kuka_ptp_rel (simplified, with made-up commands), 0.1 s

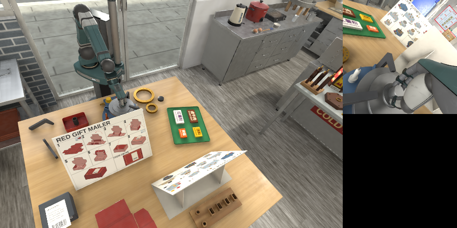R joints -59 13 107 21 -1, 338 484 128, 2 2 -100, 52 86 2, 19, tips 13 27 124, 24 61 126, 4 60 125. Torso joints 475. Base. Camera 980 984 1007, -63 -17 -76, -41 90 13

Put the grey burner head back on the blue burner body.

PTP_REL {A1 0.04, A2 0.05, A3 0.59, A4 -1.12, A5 0.29}
GRIP(3.6)
